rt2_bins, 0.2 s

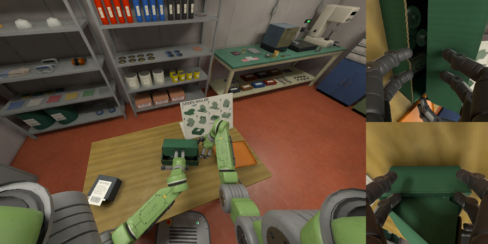R 501 -113 89, 1 28 -96, -100 -1 -1, 82, tips 18 -49 147, 18 49 147, -18 49 146, -18 -49 147. L 425 27 122, 74 0 -67, 67 -1 74, 40, tips 19 28 146, 18 -28 147, -18 -29 147, -18 28 147. Base. Camera 104 2 823, 66 1 -75, 2 -100 0

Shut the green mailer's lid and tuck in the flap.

0 128 128 128 128 128 128 89 128 128 128 128 128 128 128 128 128 128 128 128 125 128 123 127 142 128 168 128 129 128 128 128 128 128 128 128 128 129 128 128 128 128
